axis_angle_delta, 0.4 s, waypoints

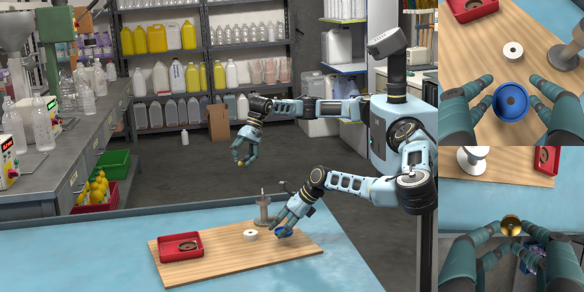R 591 -102 191, 42 32 -85, 83 23 50, 24, tips 18 -20 131, 19 20 131, -19 6 127, -19 -8 127. L 480 210 66, 61 -23 -76, -35 -94 0, 52, tips 19 35 131, 19 -34 131, -19 -36 131, -19 36 131. Base. Camera 582 1732 771, 4 -96 -27, -100 -2 -8

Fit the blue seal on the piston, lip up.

right position: 0.0 -0.1 0.0; rotation: -1.00 -0.09 0.03 0.4; gripper: 1.0; thumb: 0.0 0.9 -0.3; index: 0.0 -1.5 -0.5; middle: 0.0 -0.1 -0.1; ring: 0.0 0.1 -0.1
left position: 0.2 -1.5 10.5; rotation: -0.01 -0.64 -0.77 0.1; gripper: 5.3; thumb: 0.0 0.1 0.0; index: 0.0 0.0 0.0; middle: 0.0 0.4 0.0; ring: 0.0 -0.4 -0.1
base: 0.0 0.0 0.0
